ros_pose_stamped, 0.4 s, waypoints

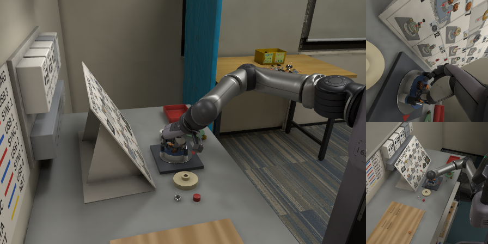R 417 -435 53, -32 -30 -90, 68 -74 0, 15, tips 13 20 104, 13 59 105, 5 37 62, -8 34 56. Base. Camera 872 263 546, -51 -74 -43, -83 56 4
pose: {position: {x: 0.4174, y: -0.4349, z: 0.0534}, orientation: {x: 0.908, y: 0.353, z: -0.210, w: 0.081}}
gripper: {position: 0.0155}
thumb: {thumb_x: 0.0127, thumb_y: 0.0196, thumb_z: 0.1043}
index: {index_x: 0.0131, index_y: 0.0588, index_z: 0.1051}
middle: {middle_x: 0.0053, middle_y: 0.0366, middle_z: 0.0622}
ring: {ring_x: -0.0082, ring_y: 0.0338, ring_z: 0.0558}
base: {forward: 0.0000, left: 0.0000, turn_left: 0.000}

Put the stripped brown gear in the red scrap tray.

pose: {position: {x: 0.4173, y: -0.4350, z: 0.0508}, orientation: {x: 0.907, y: 0.358, z: -0.206, w: 0.078}}
gripper: {position: 0.0146}
thumb: {thumb_x: 0.0128, thumb_y: 0.0215, thumb_z: 0.1043}
index: {index_x: 0.0131, index_y: 0.0574, index_z: 0.1050}
middle: {middle_x: 0.0059, middle_y: 0.0366, middle_z: 0.0621}
ring: {ring_x: -0.0082, ring_y: 0.0338, ring_z: 0.0561}
base: {forward: 0.0001, left: 0.0000, turn_left: 0.000}
